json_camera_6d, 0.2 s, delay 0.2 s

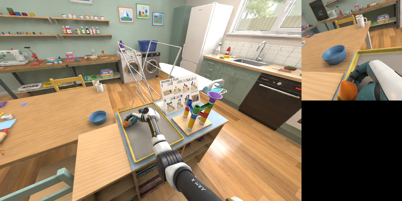R -179 176 756, -74 67 4, -44 -53 73, 32, tips 15 23 124, 24 71 126, 6 68 125, -10 40 61, -21 39 55. Base. Head -14 31. Camera 1417, 2 -81 -58
{"arm": {"position": [-0.179, 0.176, 0.756], "rotation": [-0.511, -0.516, -0.687, -0.441, -0.528, 0.725], "gripper": 0.032, "thumb": [0.015, 0.023, 0.124], "index": [0.024, 0.071, 0.126], "middle": [0.006, 0.068, 0.125], "ring": [-0.010, 0.040, 0.061], "little": [-0.021, 0.039, 0.055]}, "base": [0.000, 0.000, 0.000], "head": [-0.249, 0.549]}

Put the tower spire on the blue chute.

{"arm": {"position": [-0.176, 0.165, 0.748], "rotation": [-0.522, -0.525, -0.672, -0.414, -0.534, 0.738], "gripper": 0.017, "thumb": [0.016, 0.033, 0.122], "index": [0.023, 0.064, 0.124], "middle": [0.006, 0.063, 0.123], "ring": [-0.009, 0.041, 0.057], "little": [-0.021, 0.041, 0.052]}, "base": [0.000, 0.000, 0.000], "head": [-0.250, 0.549]}
